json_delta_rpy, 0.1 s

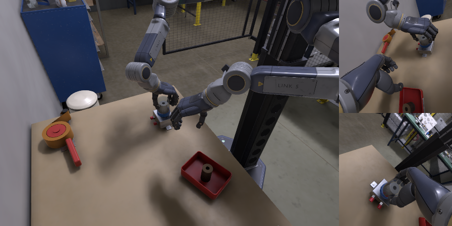R 440 -14 886, 0 -1 -100, -94 -33 0, 48, tips 15 16 124, 21 80 125, 4 79 125, -12 77 122, -28 78 110. L 420 209 973, 0 -1 -100, -83 56 -1, 47, tips 15 -16 124, 21 -78 125, 4 -78 125, -12 -79 122, -28 -81 109. Base. Camera 648 656 1471, -25 -70 -67, -94 33 1

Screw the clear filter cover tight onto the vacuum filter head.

{"right": {"rotation": {"roll": 0.1, "pitch": -0.2, "yaw": -11.5}, "grip": 0.34, "thumb": {"thumb_x": 0.3, "thumb_y": 1.5, "thumb_z": -0.7}, "index": {"index_x": -0.1, "index_y": -2.5, "index_z": -0.6}, "middle": {"middle_x": 0.4, "middle_y": -2.5, "middle_z": -0.5}, "ring": {"ring_x": 0.0, "ring_y": -2.6, "ring_z": 0.0}, "little": {"little_x": 0.0, "little_y": -2.1, "little_z": 0.0}}}
